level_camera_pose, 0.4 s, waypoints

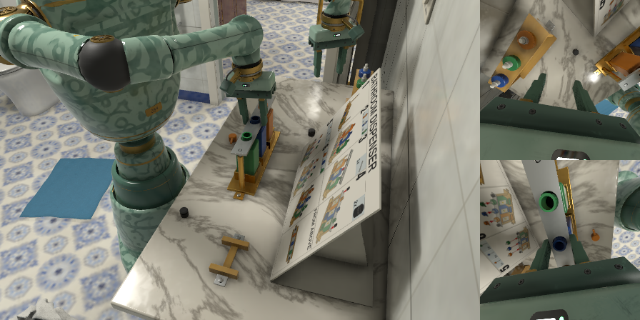R 15 504 721, 10 99 -5, -94 11 32, 37. L 220 456 871, 1 100 0, -98 1 -19, 53. Base. Camera 638, -3 66 75, 100 4 0
R504626430510599495406511532037 L555614468501600500402501481053 B500500500

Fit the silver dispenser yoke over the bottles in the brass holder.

R504629430500600499405501532027
